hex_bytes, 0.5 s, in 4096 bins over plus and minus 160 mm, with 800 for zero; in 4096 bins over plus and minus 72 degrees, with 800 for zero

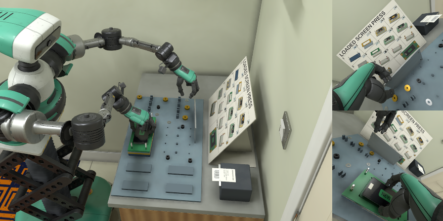R -123 1015 1045, 1 100 0, 99 -1 -11, 57, tips 15 10 125, 24 82 126, 7 82 126, -10 42 59, -22 41 54. L 73 938 1190, -1 100 -1, -96 0 27, 23, tips 15 -28 125, 24 -66 126, 6 -66 126, -10 -40 66, -22 -39 60. Base. Camera 1080, -1 66 75, 100 2 0

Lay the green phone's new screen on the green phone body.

8018008188108047FB9007FF7D280280980F802801818804800800800800800800800800800800800800C2E800800800800800800800800800800800800800800800800800800
